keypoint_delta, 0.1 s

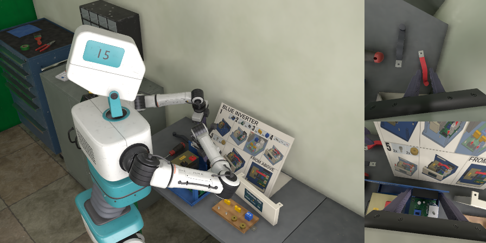R 107 1203 1349, 26 93 25, 69 0 -73, 94. L 70 1222 1667, 11 95 29, 36 -31 88, 29. Base. Camera 1285, -2 58 82, 100 4 0

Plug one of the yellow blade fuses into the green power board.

R500469500500500500500500500 L500500500 B500500500
